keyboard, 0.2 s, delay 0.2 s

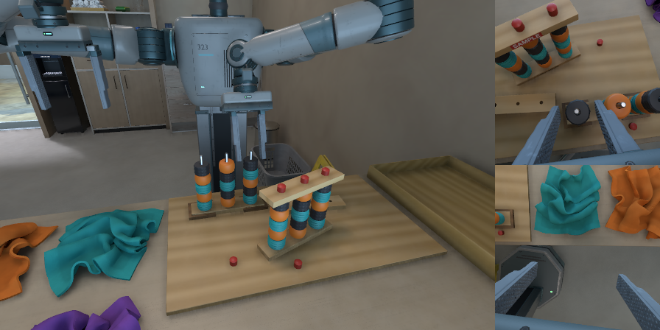R -413 183 628, 0 100 0, -99 0 -11, 128. L 13 320 631, 9 92 -39, -97 0 -24, 56. Base. Camera 495, 1 48 87, 100 -2 0

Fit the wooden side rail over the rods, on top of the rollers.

L> d19 r3 s6 i2 q7 j1
